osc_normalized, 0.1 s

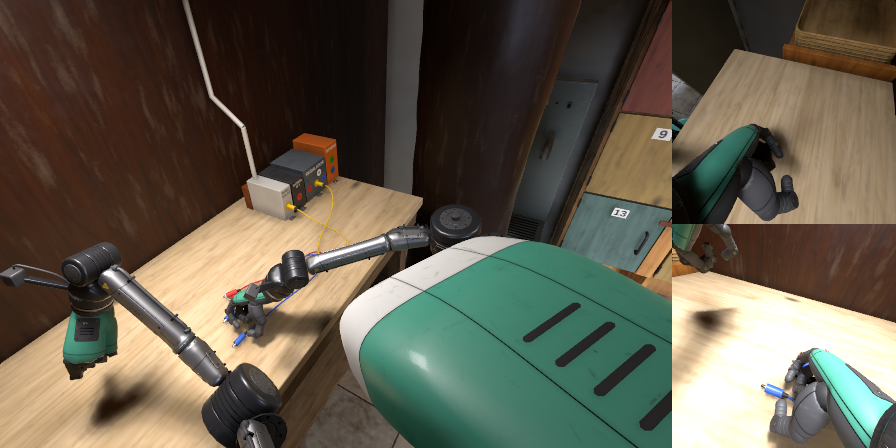R 576 140 15, -19 40 -90, 91 41 -1, 14, tips 17 26 107, 17 68 108, 6 43 75, -10 40 66, -21 39 60. L 638 407 124, 58 17 -79, 77 -44 47, 15, tips 17 -26 106, 17 -68 108, 6 -43 74, -10 -40 66, -21 -39 60. Base. Camera 41 188 678, 68 -41 -61, -55 -83 -6

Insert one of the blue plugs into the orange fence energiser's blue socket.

[0.003, 0.019, -0.008, 0.000, 0.000, 0.000, 0.69, 0.000, 0.000, 0.000, 0.000, 0.000, 0.000, 0.000, 0.000, 0.000, 0.000, 0.000, 0.000, 0.000, 0.000, 0.000, 0.000, 0.000, 0.000, 0.000, 0.000, 0.000, 0.69, 0.000, 0.000, 0.000, 0.000, 0.000, 0.000, 0.000, 0.000, 0.000, 0.000, 0.000, 0.000, 0.000, 0.000, 0.000, 0.000, 0.000, 0.000]
